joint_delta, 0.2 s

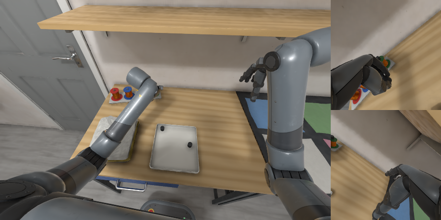R joints 34 25 -1 122 24 -115 23, 556 -252 1092, 0 0 -100, 100 0 0, 96, tips 17 -13 122, 29 106 123, 6 107 125, -18 107 121. L joints 26 18 -20 103 9 -88 32, 624 165 921, -1 -1 -100, -100 -4 1, 12, tips 17 -33 122, 25 -61 124, 6 -62 124, -14 -42 56. Torso joints 649. Base. Head 9 49. Camera 128 12 1401, 65 10 -75, 15 -99 0

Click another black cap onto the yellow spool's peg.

L539517529428528538475488t503474489i499513495m500514493r500500500 B500500500 E501500
